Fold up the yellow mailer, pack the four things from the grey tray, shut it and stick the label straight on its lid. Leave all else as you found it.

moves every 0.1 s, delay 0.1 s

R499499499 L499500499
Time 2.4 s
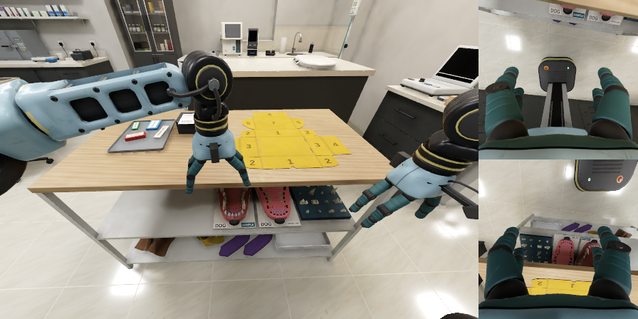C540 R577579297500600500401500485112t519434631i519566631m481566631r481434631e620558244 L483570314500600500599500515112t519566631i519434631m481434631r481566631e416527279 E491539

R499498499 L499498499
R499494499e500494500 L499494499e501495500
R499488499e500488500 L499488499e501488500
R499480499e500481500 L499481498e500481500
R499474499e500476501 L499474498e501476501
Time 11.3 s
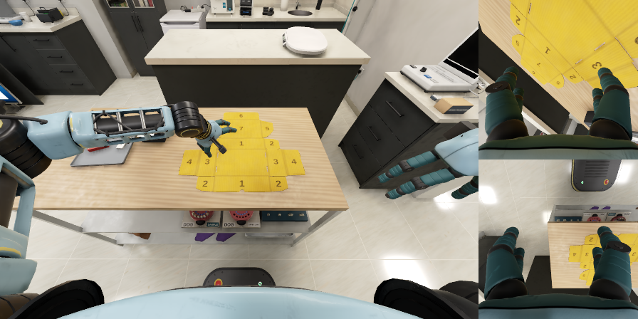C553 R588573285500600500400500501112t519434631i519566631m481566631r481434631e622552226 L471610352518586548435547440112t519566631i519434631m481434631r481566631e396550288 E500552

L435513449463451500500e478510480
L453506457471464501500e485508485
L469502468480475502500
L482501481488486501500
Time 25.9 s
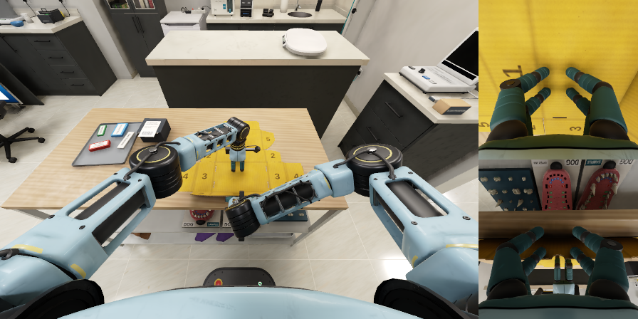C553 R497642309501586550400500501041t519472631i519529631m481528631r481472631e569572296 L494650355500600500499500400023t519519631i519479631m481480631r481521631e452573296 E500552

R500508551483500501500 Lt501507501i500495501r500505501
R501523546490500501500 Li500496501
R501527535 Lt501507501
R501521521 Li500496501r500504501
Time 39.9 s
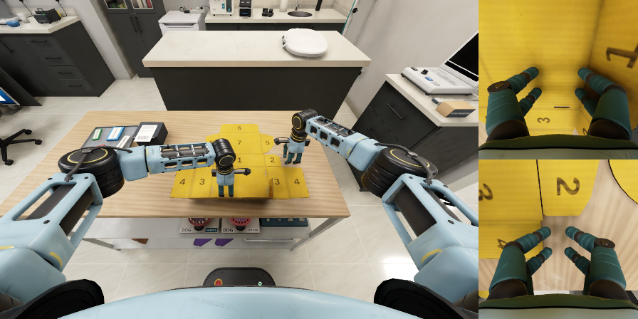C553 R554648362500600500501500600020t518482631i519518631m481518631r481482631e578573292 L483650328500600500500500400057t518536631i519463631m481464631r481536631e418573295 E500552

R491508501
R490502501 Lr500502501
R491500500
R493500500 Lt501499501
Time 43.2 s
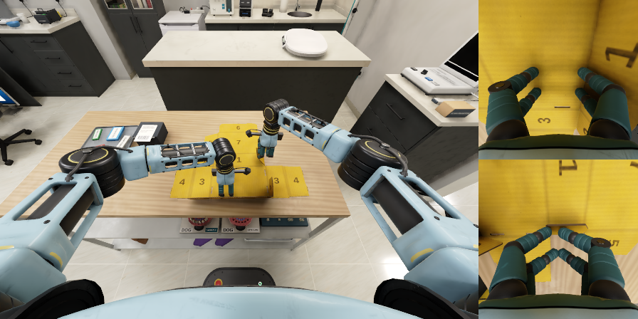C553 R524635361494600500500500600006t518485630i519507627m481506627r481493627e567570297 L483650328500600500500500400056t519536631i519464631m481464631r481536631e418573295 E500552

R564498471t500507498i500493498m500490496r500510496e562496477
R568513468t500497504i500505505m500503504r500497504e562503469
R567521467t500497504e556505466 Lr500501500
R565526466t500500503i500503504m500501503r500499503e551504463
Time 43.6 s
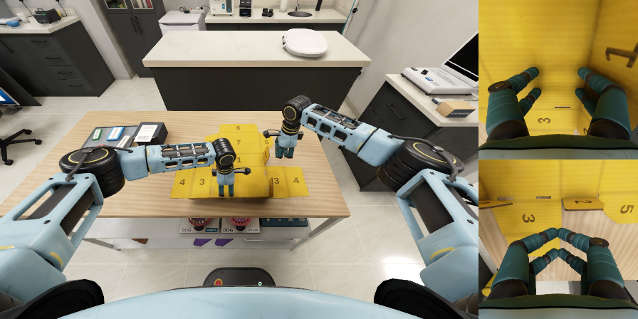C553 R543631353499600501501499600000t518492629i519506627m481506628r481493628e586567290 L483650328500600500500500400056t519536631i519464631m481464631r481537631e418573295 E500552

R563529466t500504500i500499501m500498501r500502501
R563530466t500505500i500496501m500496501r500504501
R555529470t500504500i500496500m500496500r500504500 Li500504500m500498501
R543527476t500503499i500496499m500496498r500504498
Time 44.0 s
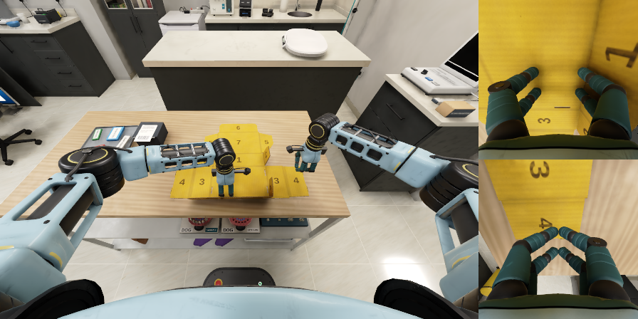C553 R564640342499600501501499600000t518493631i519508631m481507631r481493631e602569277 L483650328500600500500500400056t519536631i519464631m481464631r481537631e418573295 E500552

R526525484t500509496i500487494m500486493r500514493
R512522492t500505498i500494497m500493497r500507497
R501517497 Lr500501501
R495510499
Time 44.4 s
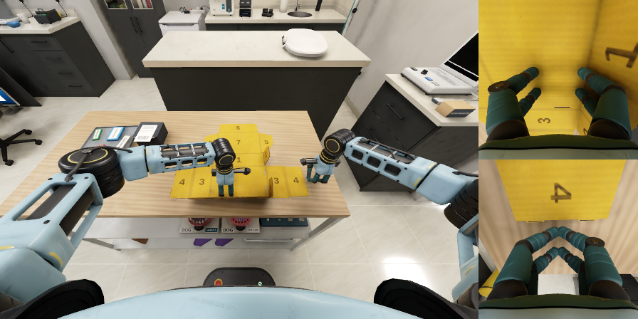C553 R575648335499600500501500600000t518495631i519507631m481506631r481494631e607570270 L483650328500600500500500400056t519536631i519464631m481464631r481536631e418573295 E500552

R492505500t500503499 Lr500500501
R491502500i500495498m500494498r500506498
R492501500
Rt500503498m500495497r500505497 Lm500499501
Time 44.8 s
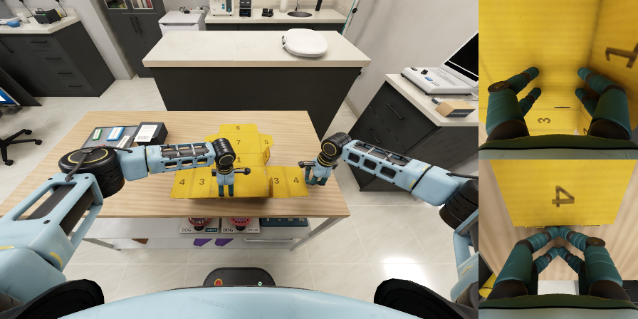C553 R573651335500600500501500600000t518495631i519507631m481506631r481494631e606571271 L483650328500600500500500400056t519536631i519464631m481464631r481536631e418573295 E500552

Rt500505497i500492496m500491495r500509495
Rt500511495i500483492m500483491r500517491 Lr500500501
R497500501t500515492i500477487m500477487r500523487
hold
R496499500
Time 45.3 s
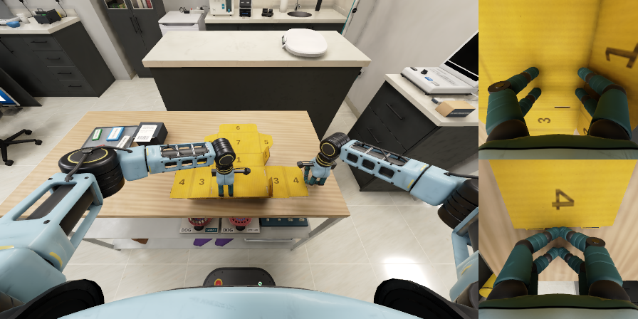C553 R573651335500600500501500600000t518496630i519507631m481505631r481495631e606571271 L483650328500600500500500400056t519536631i519464631m481464631r481537631e417573295 E500552

R495493500
R494486500
R492480500500499503500
R490477500500499507500 Lr500499501
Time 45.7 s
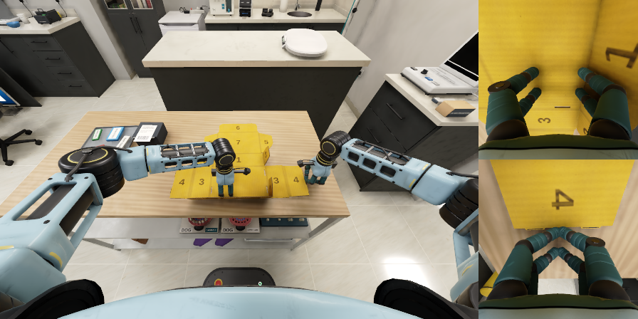C553 R572648335500600500502500600000t518497630i519507631m481505631r481495631e606571271 L483650328500600500500500400056t518536631i519464631m481464631r481537631e417573295 E500552

R487478500500499515500
R485481500500499522500 Lt501500500
R483485500499499528500
R482490500499499530500 Li500504501
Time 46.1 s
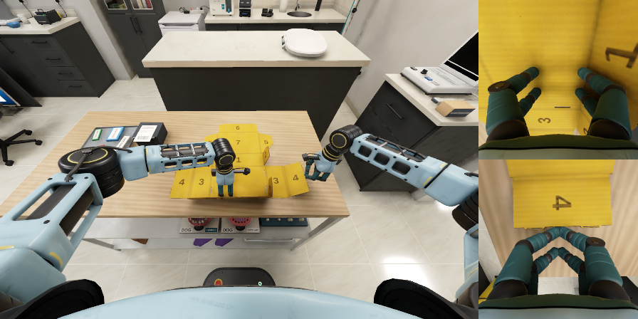C553 R570641335484599501501500600000t518496630i519507631m481505631r481495631e608568269 L482650328500600500500500400056t519536631i519464631m481464631r481536631e417573295 E500552

R483497500499499531500e504505491
R485503500500499530500e502508493 Lt500500501
R488510500500500530500 Lr500499501
R489515500500500529500
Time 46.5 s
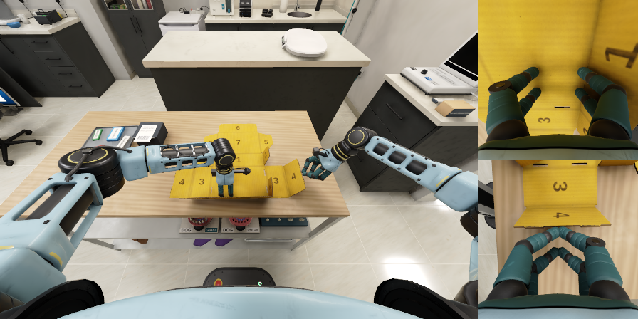C553 R565638336451587500501500600000t518496630i519506630m481505631r481495631e610569265 L483650328500600501500501400056t519536631i519464631m481463631r481536631e417573296 E500552

R484522501501501522500 Li500504500
R477526502501501514500
R472519503502502507500
R468510504501502503500 Lt500502500m500501500
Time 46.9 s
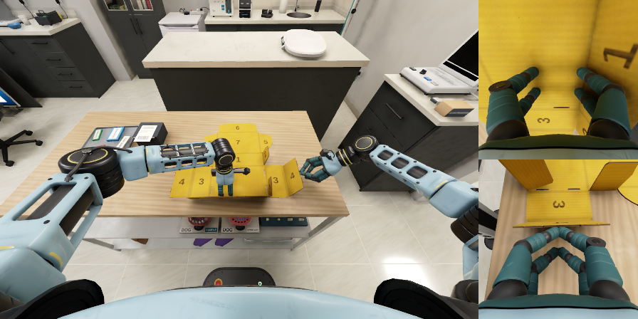C552 R561642336431572502502499600000t518496630i519506630m481505631r481495631e609574265 L482650329500600501500501400054t519534631i519464631m481462632r481535631e417573297 E500552

R476484506503503504500 Lt500503500
R478475503503503505500t500510496i500484493m500484492r500516492
R476474502503503507500t500511495i500482491m500482490r500518490
R473475503503503508500t500507497i500489495m500488494r500512494 Li500501500r500498501
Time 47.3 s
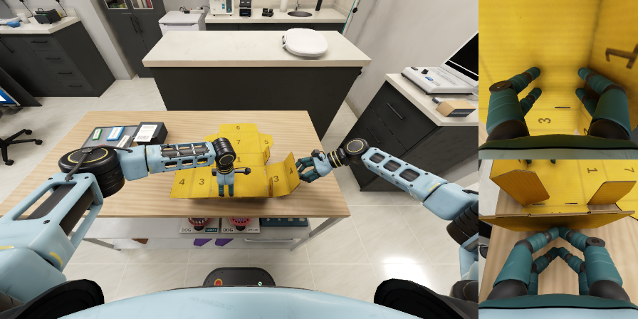C553 R553639337427569507505496600000t518496630i519506631m481505631r481495631e609575264 L483650328500600500500500400054t519536631i519466631m481464631r481537631e417573295 E500552

R470478504502503508500i500490495m500489495r500511495 Li500501500r500498501
R469481503502502508500t501507497
R467485502501502508500t501508497i500487494m500486494r500514494 Li500500501
R469486501t500508496i500486493m500486493r500514493e497500505 Lr500497501
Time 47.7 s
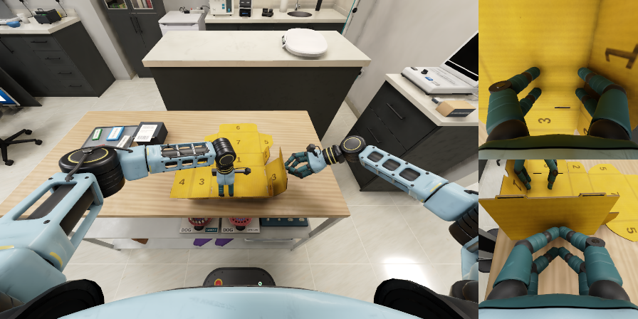C553 R544631338422562510508494599000t518496630i519507631m481506631r481494631e610575263 L483650328500600500500500400054t519536631i519466631m481464631r481537631e418573295 E500552

R485482500500500496500t500503498i500492496m500492496r500508496
R504476500500499484500t500492500i500504499m500505499r500495499 Li500499501
R516471500500500474500t500485501i500512500m500513500r500487500 Lt500501501
R517469500500500468500t500486501i500513501m500514500r500487500 L498510499t500503501i500496501m500497501r500499501
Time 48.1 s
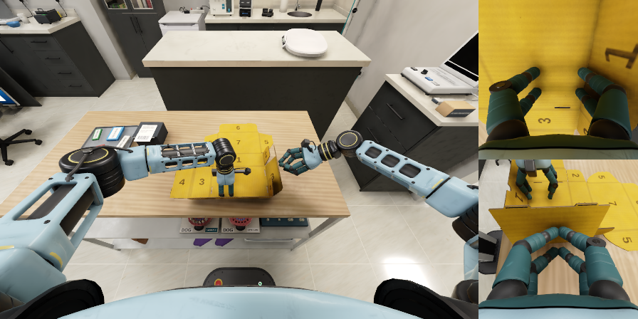C553 R540625338426566511508493599000t518492630i519508630m481508631r481492631e610573264 L483650328500600500500500400054t519536631i519466631m481464631r481537631e418573295 E500552

R514467501500500465500t500489501i500510501 L498501501i500496500
R508468500500500464500t500493500r500495500 L497487504t500496500i500505500m500504500r500494500
R487476496498500466500t501482499i500514500m500514500r500486500 L495465504500500500500t500495500m500505500r500495500
R462484490496500468500t501479499i500517500m500517500r500483500 L491443501t500490500i500511500m500511500r500490500
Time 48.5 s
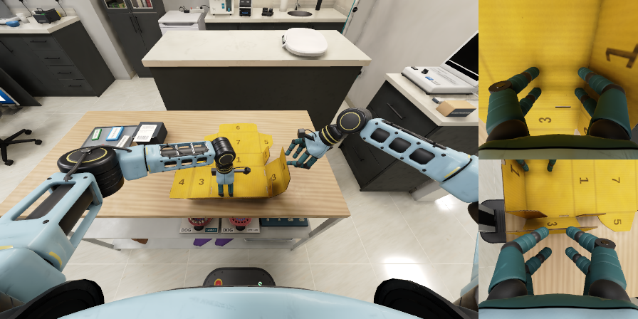C553 R545615337456589510505491599026t518478631i519520631m481520631r481481631e611564266 L483648328500600500500500400053t519535632i519466631m481465632r481534632e417572294 E500552

R442492484494499469500t500487500e450491557 L482437491t500489500i500511500m500512500r500489500e474470499
R434497483494499471500t500497500 L472444482t500490498i500514497m500514497r500485497
R436509484494499476500 L459463470t500495499i500504499m500505499r500495499
R441522486496499483500t500502500 L450481459t500492498i500511497m500511497r500489497
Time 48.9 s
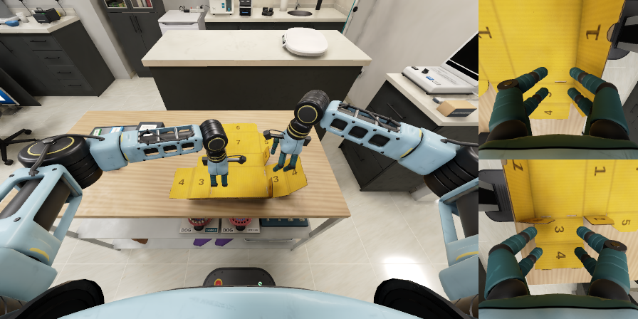C553 R529613333488599503502497600057t519462631i519535631m481535631r481465631e598561282 L477629325501600501500501400028t519523631i519479630m481478630r481522631e409564294 E500552

R448536487498499490500 L445493452t500486496i500519493m500520493r500481493
R457543488t500501500 L444499448t500498500i500503500m500503500r500496500
R471534491 L447503444t500506502i500492503m500492503r500508503
R486520494 L452505444
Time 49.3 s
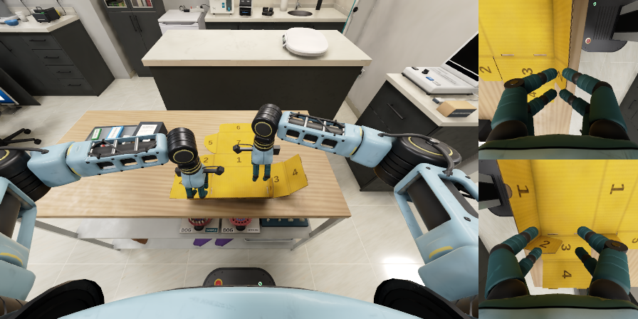C553 R513624329501600500501500600056t519463631i519536631m481536631r481465631e581564292 L460626311501600501500501400010t519515629i519489628m481489628r481511628e392561283 E500552

L468505458m500492502
L483503476
R501501500
hold
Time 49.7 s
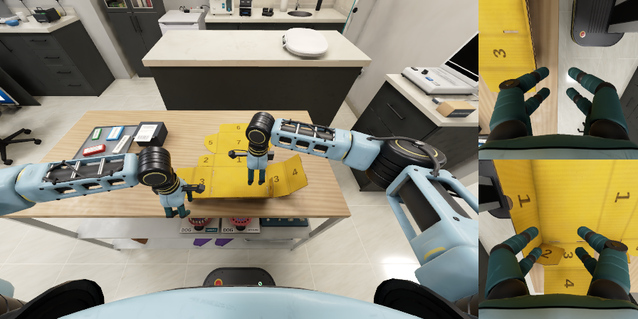C553 R510627329500600500501500600056t519464631i519536631m481536631r481465631e578567294 L449628299501600501500501400027t519522631i519479631m481478631r481522631e380560270 E500552

hold
hold
hold
hold
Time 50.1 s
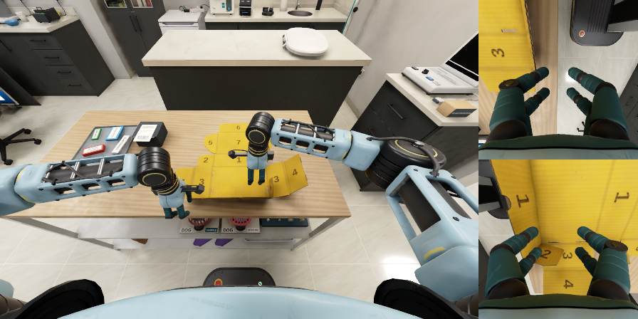C553 R510627329500600500501500600056t519464631i519536631m481536631r481465631e578567293 L449628298500600500500500400027t519522631i519479631m481478631r481522631e379560269 E500552

R502500499 L501500499
hold
hold
hold
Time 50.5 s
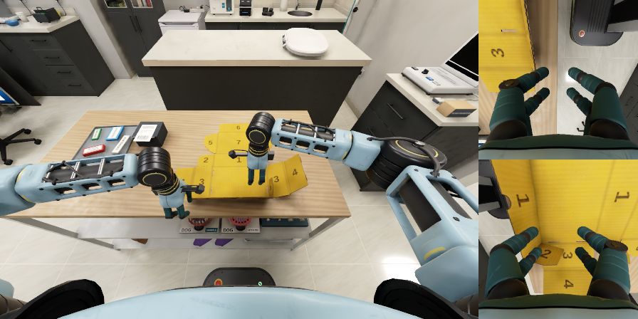C553 R510628329500600500501500600056t519464631i519536631m481536631r481465631e578567293 L449628298500600500500500400027t519522631i519479631m481478631r481522631e379560269 E500552

hold
R499518498500499500500 L502510493e502501502
R497537497 L503521489500499500500
R497554497e490520497 L503531489
R498557497500499500500 L502534493
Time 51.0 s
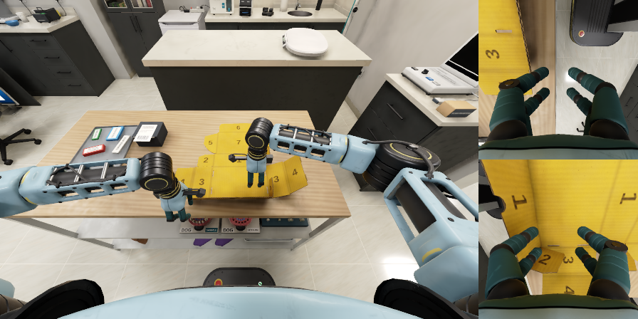C553 R510634328500600500500500600056t519464631i519536631m481536631r481465631e577569293 L449632297500600500500500400027t519522631i519479631m481478631r481522631e380561270 E500552

R500546498 L501525497
R501533498 L501514498
R501523499
R501518498 L501501501
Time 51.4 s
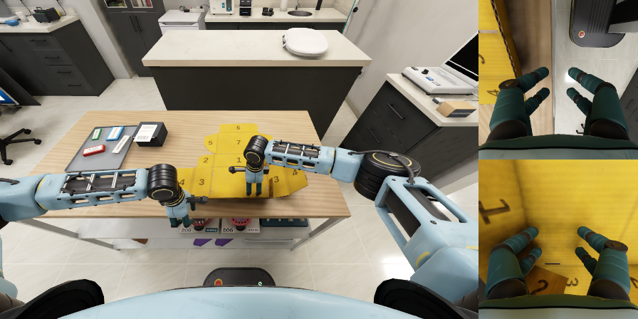C553 R509649328500600500499500600056t519464631i519536631m481536631r481465631e574575292 L450640295500600500500500400027t519522631i519479631m481478631r481522631e381564270 E500552

R501513499 L499500513
R501513499 L497500527
Rr500498501 L499500539
L504500541
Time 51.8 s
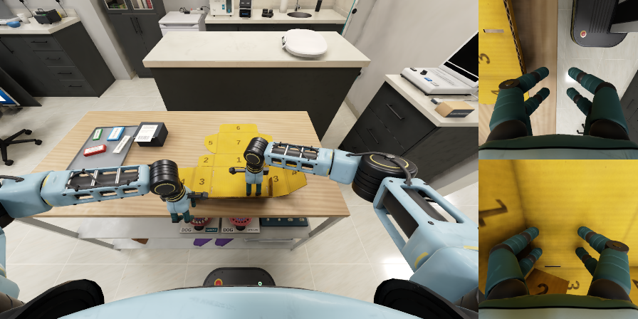C553 R509651330500600500499500600056t519464630i519536631m481537631r481465630e574576293 L449640301500600500500500400027t519522631i519479631m481478631r481522631e382565273 E500552

Rt500500501m500499501 L516500533
Rr500498501 L527501523i500498500
L533500512e525504525
L533500505t500495500i500504500m500505500r500494500
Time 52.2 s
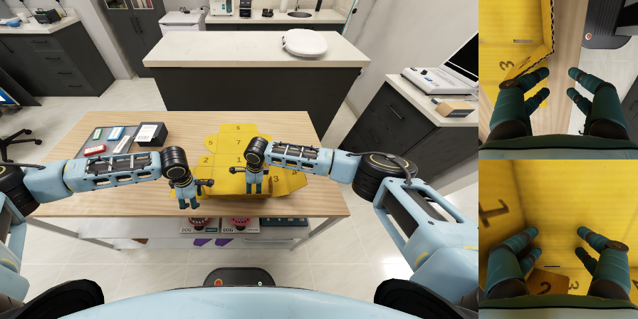C553 R509650330500600500499500600056t519463631i519535631m481536631r481464631e574576293 L455640311500600500500500400027t519522631i519479631m481478631r481522631e387566279 E500552

Ri500502501m500500501r500498501 L532500501
L530500500t500495500
L530500500500500500500t500498499i500503499r500496498
Rt499501501 L529500501t500494498i500509497m500509497r500490496
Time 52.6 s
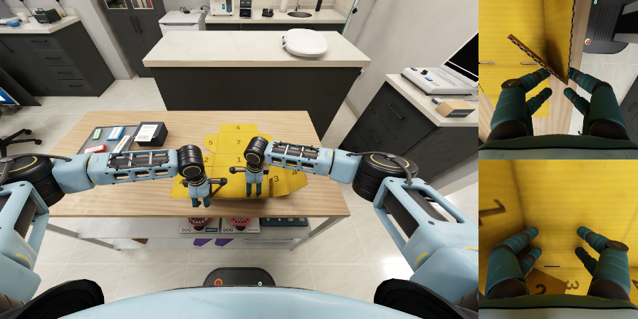C553 R510650329500600500499500600056t519463631i519535631m481536631r481464631e574576293 L465640312500600500501500400019t519517631i519482631m481483631r481517631e395567285 E500552

L528500501t500491496i500515494m500514494r500485494
Rr500498502 L525500501m500513495
Ri500503501 L519499501t500495499i500509497m500507498r500492498
L512496501t500498500i500506498m500502500r500494498
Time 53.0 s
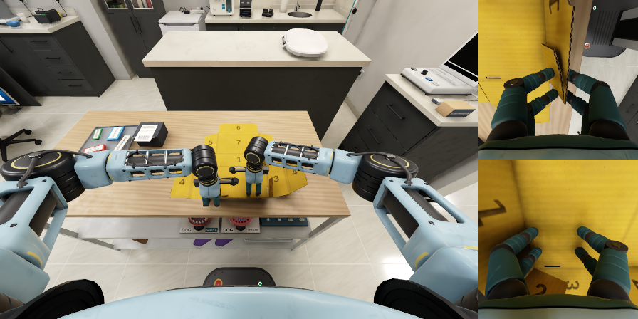C553 R510650329500600500499500600056t518463631i519535631m481536631r481464631e574576293 L473640312499600500501500400007t518511628i519488629m481493627r481510629e402569290 E500552

L502477505t500499500i500502500m500499500r500498499
Rr500498501 L491458513t500501499i500499500m500498500r500500499
Rm500501501 L472458528m500498500r500501499e481476494
L455473542e476479489
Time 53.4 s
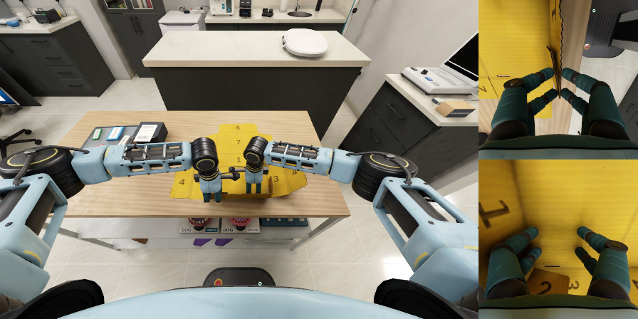C553 R509650329500600500499500600056t518463631i519535631m481536631r481464631e573576293 L472632314500600500501500400009t518512629i519487629m481492628r481512630e402567290 E500552

Rt500502500i500504501 L446493554t500502501i500499500m500496501r500503500
L446506560t500504502i500497501m500494502r500504501
L452519564t500504502i500496502m500493503r500505502
L458529566t500503501
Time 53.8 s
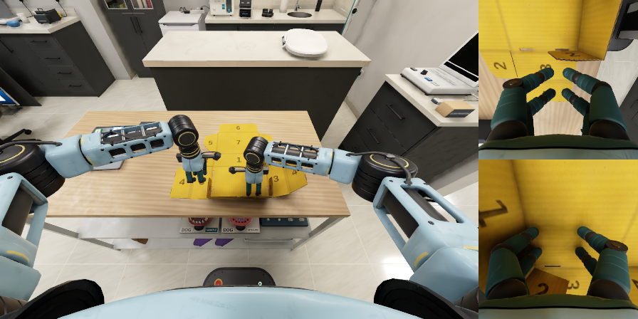C553 R509650329500600500499500600056t518464631i519536631m481536631r481465631e574576293 L456629331500600499501499400013t518515630i519485630m481487629r481514629e396562288 E500552

L462535567t500502501m500496502r500503501
Rr500497500 L465537565
L470536557i500499500
L477534547t500501500m500499500
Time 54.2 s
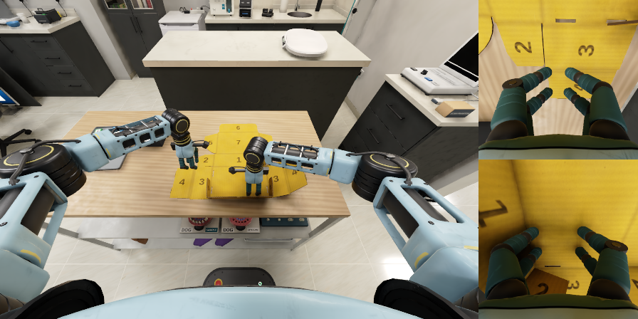C553 R509650329500600500499500600056t518464631i519536631m481536631r481464631e573576293 L444640352500600498501498400018t518517631i519483631m481483631r481517631e402566291 E500552

Rt501501500 L487530530
Ri500504500 L495525516
Rr500497501 L502517506
L506509503
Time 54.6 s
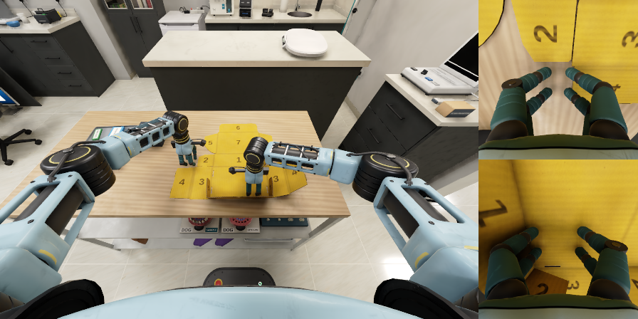C553 R509650329500600501499499600056t518464631i519536631m481536631r481464631e574576293 L439649362500600499501499400020t518518631i519482631m481482631r481517631e413571294 E500552

L509503501
R501513499 L510501501
hold
Rr500496501
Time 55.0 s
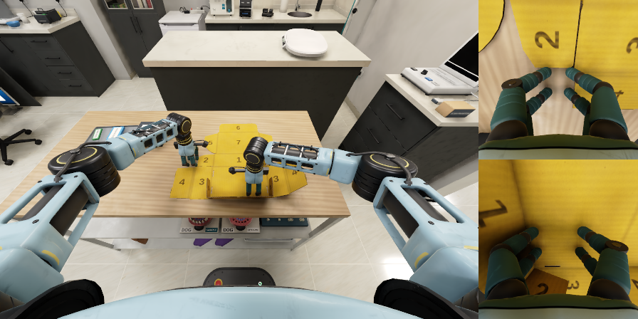C553 R509650329500600500499500600056t518464631i519536631m481536631r481464631e574576293 L441650362499600500501500400020t518518631i519482631m481482631r481518631e416572295 E500552

L506501500
Ri500505500 Li500499500e501497501
Ri500505501
Rt501502501
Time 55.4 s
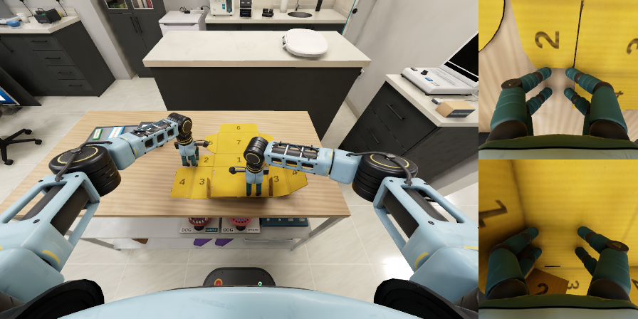C553 R510650329500600500499500600057t519464631i519536631m481536631r481464631e574576293 L442651362499600500502500400020t518518631i519482631m481482631r481518631e416572295 E500552

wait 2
L506500501i500500501
hold
Ri500503500 L507499501
Rm500501500 L507497500
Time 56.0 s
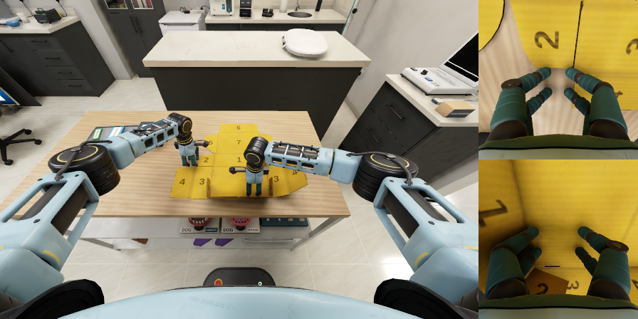C553 R510650329500600500499500600057t519464631i519537631m481536631r481464631e574576293 L442650362499600500502500400020t518518631i519482631m481482631r481518631e416571295 E500552

Rm500501500 L508490500
Rm500500501 L508483500
Rm500500501 L512475500
Ri500502501 L518470500500501498500i500502499
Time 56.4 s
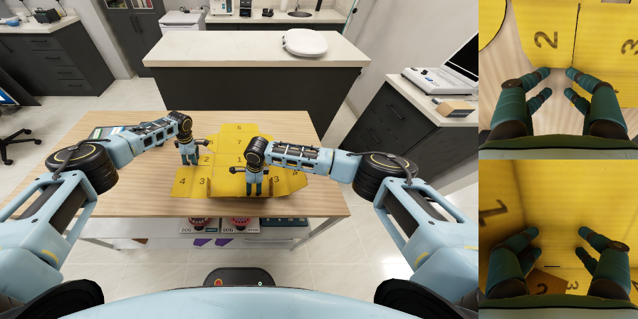C553 R510650329500600500499500600057t519464631i519537631m481536631r481464631e574576292 L442648362499600500502500400022t518518631i519480632m481482631r481518631e415570295 E500552

Rt500501501 L528468500500501494500i500503499
L537471500500501489500
Ri500501501 L545482500499502485500i500503499
L550498500499502483500
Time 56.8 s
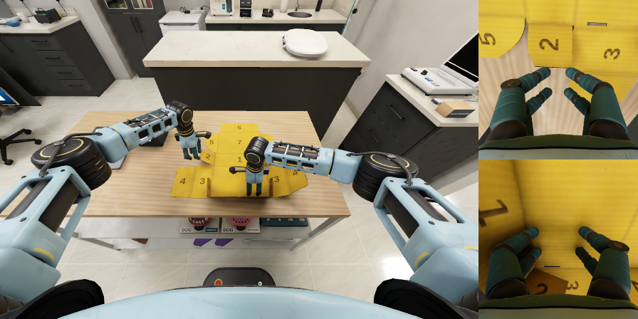C553 R510650329500600500499500600057t519464631i519538631m481536631r481464631e574576293 L448637363504600501502501400021t518518631i519481631m481482631r481518631e413566296 E500552

L551514500499502487500
Ri500499500m500499500 L549528499e531513507
L542542500497501504500t500497499i500500501m500504499r500497499
Rt500499500i500498500r500495501 L537540502498500511500t500494498i500505499m500509497r500491497
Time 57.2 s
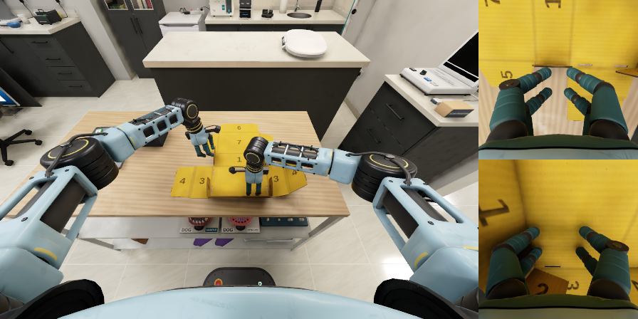C553 R509650330499600500499500600057t519465631i519538632m481537631r481465631e573576294 L463637363520598502501501400020t518519631i519483630m481482631r481518631e417569297 E500552

L525525501499500512500t500499500i500499501m500499500r500501500
L512509500t500501500i500501502m500503501r500498501
Ri500499500 L498481501i500501502r500499502
L487457501501500502500t500501500i500503501
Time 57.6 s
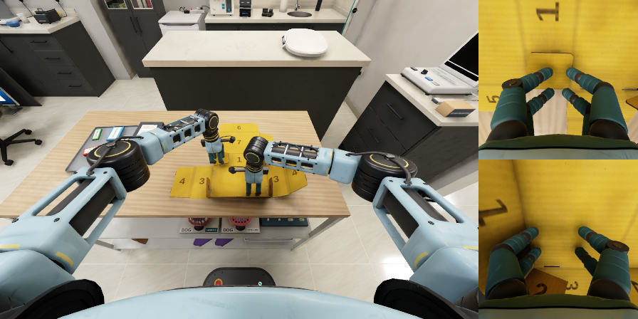C553 R509650329500600500499500600057t519464631i519537631m481536631r481463631e573576293 L472646362509600499501499400018t518519631i519484630m481486630r481515630e432571298 E500552

L476446495500500505500i500505500m500505500r500496500
Ri500498501 L466450486500500509500i500505500m500505500r500495500
Rt501501500 L452469478499500508500i500505500m500505500r500495500e447481489
L441489472i500505500m500505500r500495500e439488481
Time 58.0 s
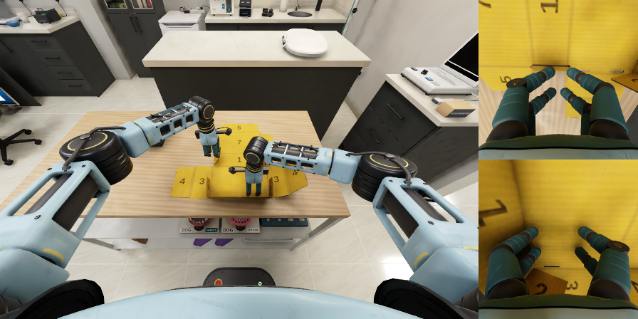C553 R509650329500600500499500600058t519463631i519537631m481536631r481463631e573576292 L467632361504600501501501400015t518520631i519488631m481490631r481511631e422564298 E500552

Rt500502500r500497501 L435507468499500502500i500505500m500504500r500495500
L434518466t500499500i500501499m500502499r500498499
Rr500498501 L435525465t500493498i500509496m500510495r500490495
Ri500497501m500501501 L437529464t500496500i500503500m500503499r500497499
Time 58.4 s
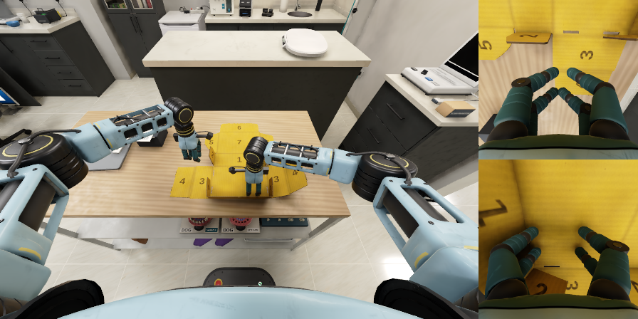C553 R509650329500600500499500600057t519464631i519537631m481536631r481463631e573576292 L447631352500600501501501400010t518520631i519493631m481493632r481507632e402562291 E500552

L438530464t500496501m500502500
L441530465t500498501e463501463
L452529472t500496501i500499501
L466527479t500495500
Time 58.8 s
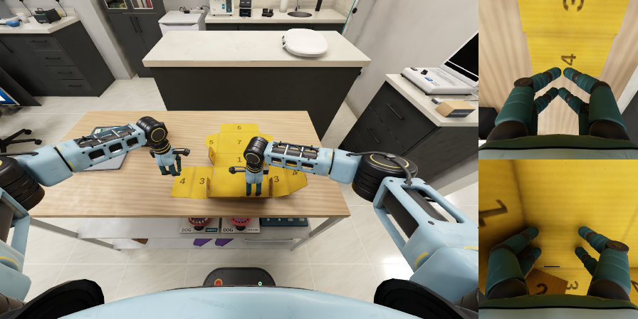C553 R509650329500600500499500600057t519464631i519537631m481536631r481463631e574576293 L426640341500600501501501400002t518514631i519496631m481493632r481507632e387564279 E500552

Ri500496501 L483524489t500495500
L495520495t500494499
Rr500498501 L503514499t500494500
Ri500495500 L507507500t500497499i500505498m500507498r500494498
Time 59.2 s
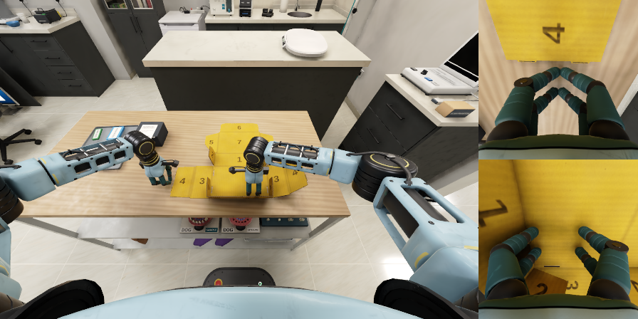C553 R509650329500600500499500600057t519464631i519537631m481536631r481464631e574576293 L418649335500600500501500400000t518509631i519495631m481493632r481507632e383565274 E500552

L509502501t500497498i500507497m500508497r500493497
L509501501t500496498i500507497r500492497
L507500501
Ri500495500r500499501 Lt500494497i500509495m500510495r500489495
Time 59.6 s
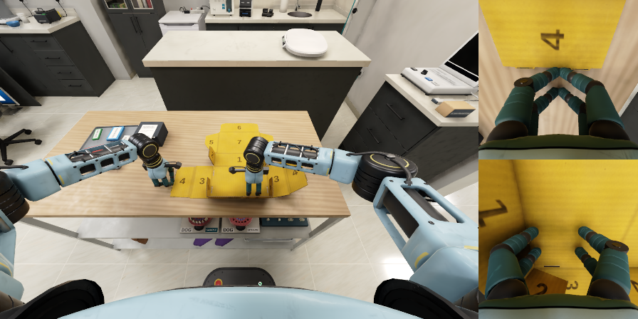C553 R509650329500600500499500600057t519464631i519537631m481536631r481463631e574576293 L419650335500600500501500400000t518508631i519496631m481494632r481507632e384566275 E500552

Rt500502501 Lt500489494i500517491m500518490r500481490
Ri500494500 Lt500485492i500523486m500524486r500475486
hold
hold
L505492500
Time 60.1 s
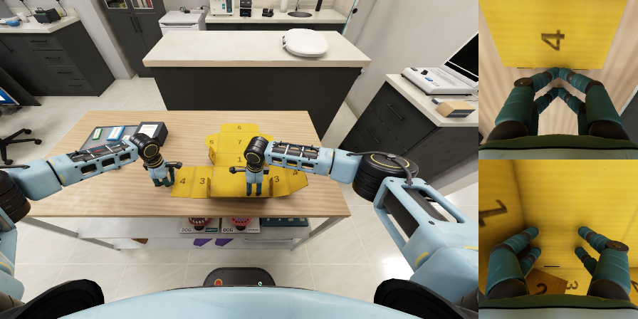C553 R510650329500600500499500600057t519464631i519537631m481536631r481463631e574576293 L420650335499600500501500400000t518506630i519496631m481495631r481505631e384566275 E500552

L506485500
Rt499502500i500494500m500502500 L508479501500501496500
Rr500500501 L510477501500501491500i500522487
L512479500500501484500
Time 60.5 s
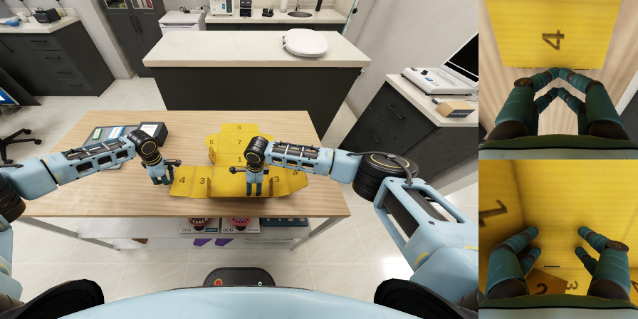C553 R510650329500600500499500600057t518464631i519537631m481536631r481463631e574576293 L420646335501600500501500400000t518506630i519496631m481495632r481505631e384565274 E500552

Ri500494500 L514481500500500477500
L516486500500500473500
Rr500501500 L517490500500501470500
Ri500493500 L516497500500501470500t500489495i500518490m500519489r500481489
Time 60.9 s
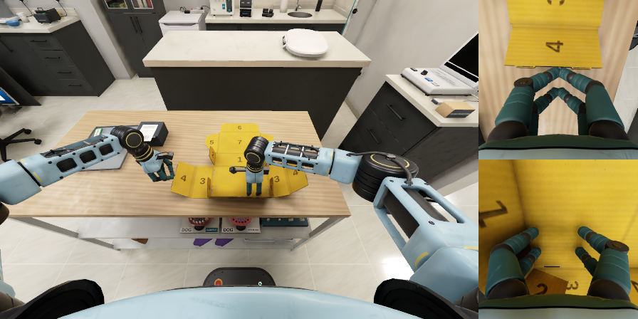C553 R510650330500600500500500600057t518464631i519537631m481536631r481463631e574576293 L424639335525597500501500400000t518507630i519497630m481495632r481505631e380563270 E500552

Rt500502500 L514503500501501470500t500490496i500516492m500518491r500482491
Rt500502501m500501501 L511509500501500470500t500486493i500521487m500523486r500477486
Rr500501501 L510514501501500472500
L515521501501499478500i500521488e507518503
